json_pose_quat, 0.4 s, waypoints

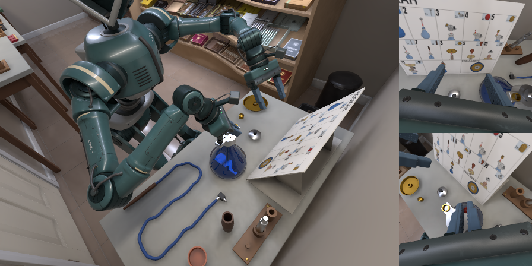R 496 -146 260, 50 34 -79, 56 -83 0, 9. L 582 13 266, 52 -38 -76, -60 -80 -1, 79. Base. Camera 575 -519 722, -31 55 -77, 93 36 -11
{"right": {"position": [0.496, -0.146, 0.260], "rotation": [0.095, -0.905, -0.278, -0.307], "gripper": 0.009}, "left": {"position": [0.582, 0.013, 0.266], "rotation": [0.105, 0.890, -0.301, 0.327], "gripper": 0.079}, "base": [0.000, 0.000, 0.000]}

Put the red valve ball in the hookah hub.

{"right": {"position": [0.490, -0.132, 0.260], "rotation": [0.098, -0.901, -0.291, -0.305], "gripper": 0.000}, "left": {"rotation": [0.102, 0.890, -0.303, 0.326]}}
